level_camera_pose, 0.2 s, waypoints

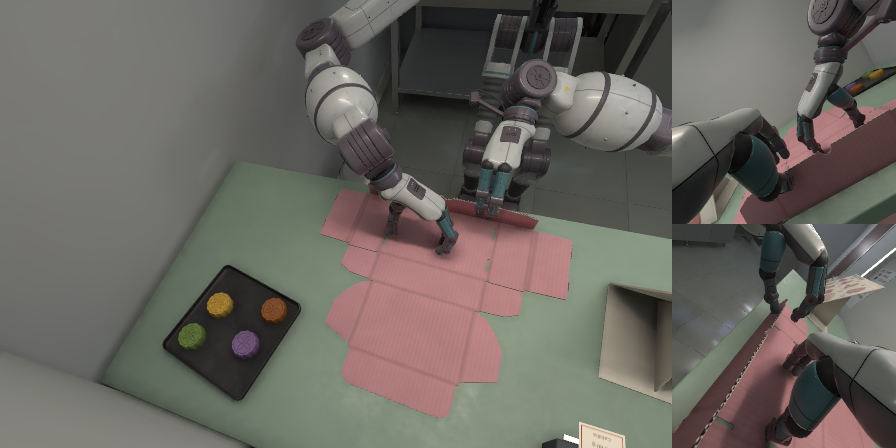R 78 749 463, -8 99 -15, 91 1 -41, 91, tips 21 3 153, 30 114 155, 6 113 155. L 221 694 497, -18 88 -44, 33 48 81, 24, tips 22 -38 152, 30 -83 155, 6 -83 154. Base. Camera 1654, -11 82 56, 99 14 0
R519687366492599485591501459091t500500500i500500500m500500500 L555673374482588456533548581024t500500500i500500500m500500500 B500500500

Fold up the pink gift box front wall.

R520689366489598487591505459091i502500500 L564676378479588457539548579024
